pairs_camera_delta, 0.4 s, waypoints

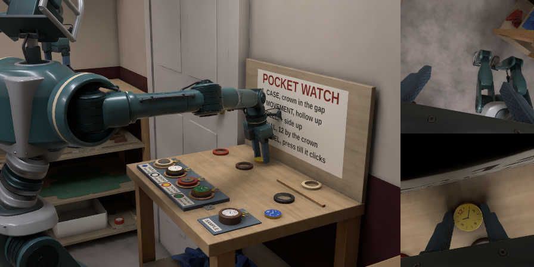R 207 79 1631, 17 92 36, 45 25 -86, 43. L -494 -214 1692, 1 96 29, 70 20 -69, 110. Base. Camera 564, -1 -96 -29

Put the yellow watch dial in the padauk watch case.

R: position x=-35 y=-34 z=-43 rotation rx=+0.5 ry=+6.2 rz=+2.1 grip=-11 | L: position x=+0 y=+0 z=+0
